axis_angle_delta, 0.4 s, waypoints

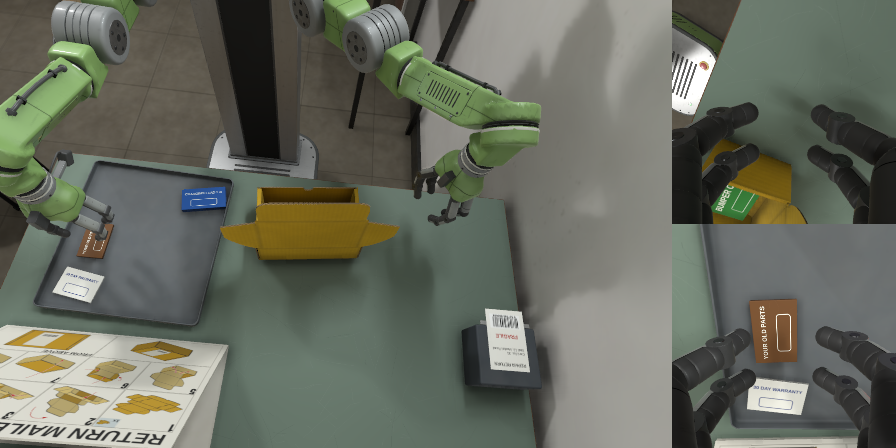R 551 -214 79, -1 0 -100, 1 100 0, 49, tips 19 -32 146, 18 32 147, -18 31 147, -18 -32 147. L 442 473 124, 2 -14 -99, 86 51 -6, 39, tips 18 28 147, 18 -28 147, -18 -28 147, -18 28 146. Base. Camera 825 229 808, -41 6 -91, -7 99 10

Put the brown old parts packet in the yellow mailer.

right position: 0.5 -1.3 -1.9; rotation: -0.29 -0.90 -0.33 0.7; gripper: 4.9; thumb: 0.0 0.0 0.0; index: 0.0 0.0 0.0; middle: 0.0 0.0 0.0; ring: 0.0 0.1 0.0
left position: 0.0 0.0 0.0; gripper: 4.0; thumb: 0.0 0.0 0.0; index: 0.0 -0.1 0.0; middle: 0.0 0.0 0.0; ring: 0.0 0.0 0.0
base: 0.0 0.0 0.0
